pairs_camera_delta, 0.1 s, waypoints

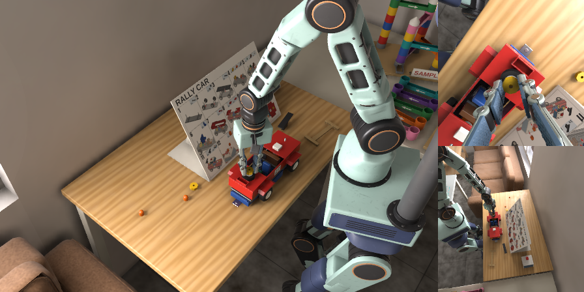R 92 64 1334, -1 68 73, -96 20 -20, 24. Base. Camera 1138, 1 -69 -73

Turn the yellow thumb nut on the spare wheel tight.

position x=+0 y=+0 z=+0 rotation rx=-0.4 ry=+22.4 rz=+23.7 grip=-9 | base forward=+0 left=+0 turn_left=+0.0
